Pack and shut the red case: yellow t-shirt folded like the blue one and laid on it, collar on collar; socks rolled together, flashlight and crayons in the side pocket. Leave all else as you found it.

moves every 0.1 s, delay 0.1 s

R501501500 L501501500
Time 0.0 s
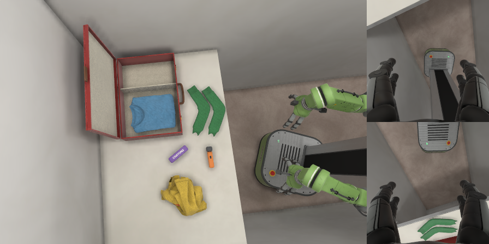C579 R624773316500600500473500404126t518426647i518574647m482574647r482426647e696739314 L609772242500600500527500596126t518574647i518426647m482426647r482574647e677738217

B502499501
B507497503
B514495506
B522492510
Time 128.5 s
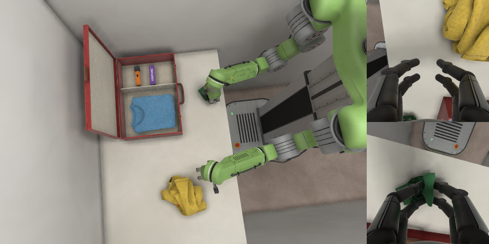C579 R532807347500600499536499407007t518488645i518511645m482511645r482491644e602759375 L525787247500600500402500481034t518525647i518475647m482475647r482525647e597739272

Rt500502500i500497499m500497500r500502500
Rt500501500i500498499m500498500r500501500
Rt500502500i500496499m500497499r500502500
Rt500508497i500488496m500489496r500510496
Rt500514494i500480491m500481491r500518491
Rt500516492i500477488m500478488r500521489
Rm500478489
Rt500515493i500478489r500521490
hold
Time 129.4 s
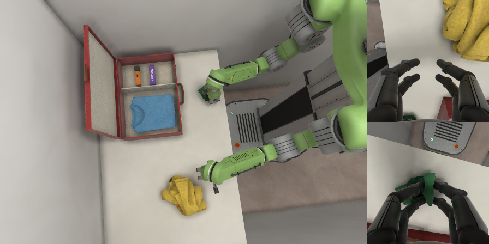C579 R532807347500600500536500407006t518489645i518511645m482510645r482491645e602759375 L525787247500600500402500481034t518525647i518475647m482475647r482525647e597739272

hold
R500497503497499499500
R499494505493499498500
R498492507492499497500
R497491508492498497500
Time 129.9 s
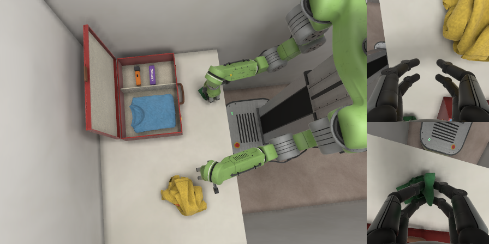C579 R532805348502600494537493407006t518489645i518511645m482511645r482492645e602759375 L525787247500600500402500481034t518525647i518475647m482475647r482525647e597739272

R496492510490498496500
R495494512488497495500
R495495513487496494500
R494495513487496494500i500477489
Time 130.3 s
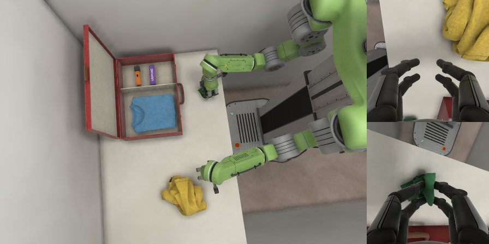C579 R530802351509597479539477411005t518490645i518511646m482511646r482492645e600757375 L525787247500600500402500481034t518525647i518475647m482475647r482525647e597739272

R495497511488497495500
R496500510490498495500
R496502509491498495500i500477488
R496503509491498496500
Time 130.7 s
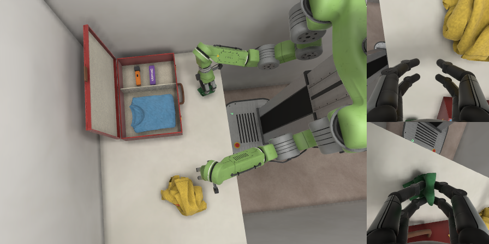C579 R528800356518591463540459418005t518490645i518511646m482511646r482492645e594755376 L525787247500600500402500481034t518525647i518475647m482475647r482525647e597739272

R495503509491497496500m500477488
R496503509492497496500
R496504508t500514493
R497506507498499499500
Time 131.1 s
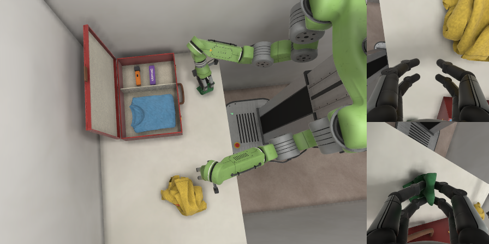C579 R526801359525585453541447425005t518490645i518511646m482511646r482492645e588752378 L525787247500600500402500481034t518525647i518475647m482475647r482525647e597739272

R498508506
R498508505
R497507505501499500500
R497506505
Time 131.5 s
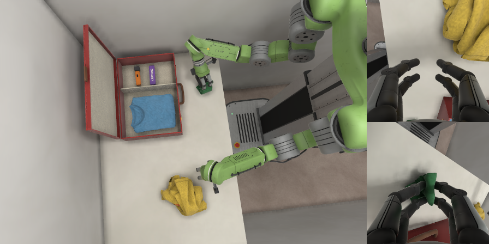C579 R525804361526584453541446426005t518490645i518512646m482511646r482492645e585753379 L525787247500600500402500481034t518525647i518475647m482475647r482525647e597739272

R499505503
hold
hold
R501501500
R500501501
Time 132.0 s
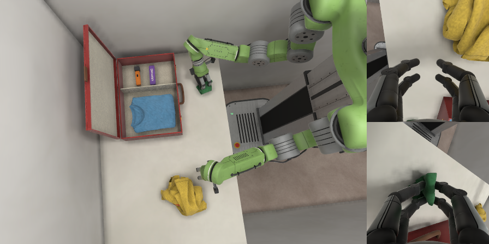C579 R524805362526585454541447426005t518490645i518512646m482511646r482492645e584753379 L525787247500600500402500481034t518525647i518475647m482475647r482525647e597739272

R499500503501500501500
R498500506503500502500
hold
R500501502
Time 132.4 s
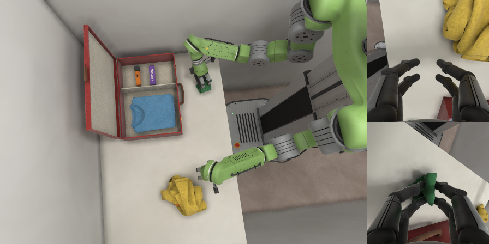C579 R523805364525586456542449425005t519490645i518512646m482511646r482492645e584752380 L525787247500600500402500481034t518525647i518475647m482475647r482525647e597739272

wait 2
Rt500514494m500478489
Rt500513494r500519490
Rt500512495i500480490m500480490r500517492
R500500500t500505498i500489495m500489495r500508497
Rt500498501i500499500m500500499r500497501
Rt500495502i500503501m500504501r500493502
R501501500i500503500r500493501
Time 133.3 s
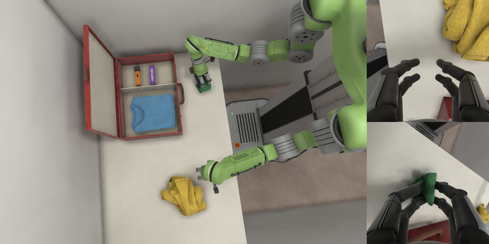C579 R523804364525586456542450425007t519489646i518512646m482512646r482491645e584752380 L525787247500600500402500481034t518525647i518475647m482475647r482525647e597739272

Rt500497500i500503500m500503501r500494501
Rt500494499i500505499m500504500r500494500
Ri500505500r500496501
Rt500497500i500502500r500498500
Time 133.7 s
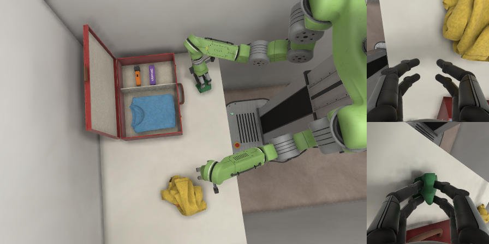C579 R523805364525586456542450425017t519484647i518516647m482516647r482484647e584752380 L525787247500600500402500481034t518525647i518475647m482475647r482525647e597739272

Rt500501500
Rt500498501i500503500m500504500r500497500
Rt500498500i500503500
R501500500r500497500
hold
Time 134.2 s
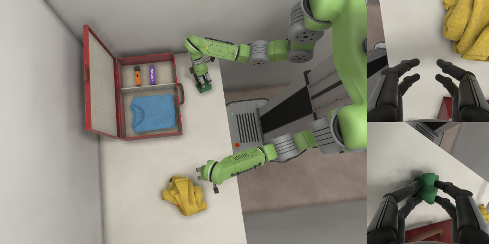C579 R523804364525586456542450425026t519479647i518521647m482521647r482479647e584752380 L525787247500600500402500481034t518525647i518475647m482475647r482525647e597739272

Rt500496500i500504500m500504500r500496500
hold
hold
Ri500501500
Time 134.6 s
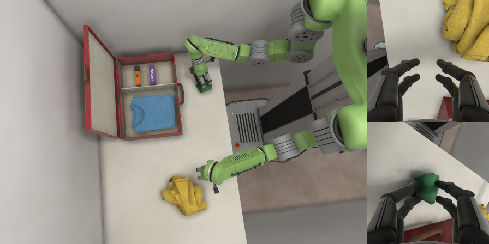C579 R523804364525586456542450425033t519475647i518525647m482525647r482476647e584752380 L525787247500600500402500481034t518525647i518475647m482475647r482525647e597739272

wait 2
R501501501
R500500502502500501500t500498500i500502500m500502500r500497500
R498499504505500503500
R497498506507500505500t500495500i500505500m500505500r500495500
R497497507508500505500
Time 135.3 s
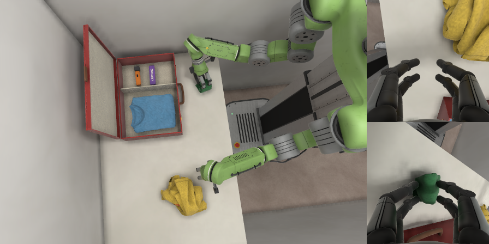C579 R522804365523588459543453423037t519474647i518526647m482526647r482473647e584752379 L525787247500600500402500481034t518525647i518475647m482475647r482525647e597739272

R498494505510500505500t500496500i500505500m500505500r500496500
R499489503513500507500t500497500r500497500
R501485500514500508500t500496500i500505500m500504500r500495500
R502483499515500508500t500496500m500504500
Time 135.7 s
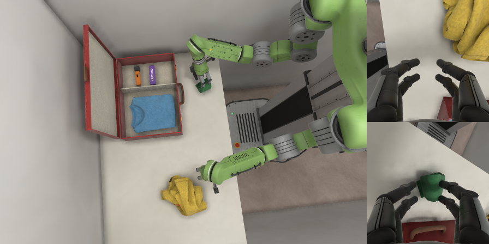C579 R521801368515595472546468417046t519469647i518531647m482531647r482469647e588752378 L525787247500600500402500481034t518525647i518475647m482475647r482525647e597739272

R502486497513500507500t500496500i500504500m500505500r500495500
R504493492509500505500t500497500i500503500
R506498489506500503500t500496500i500504500m500504500r500496500
R506499488505500503500m500503500
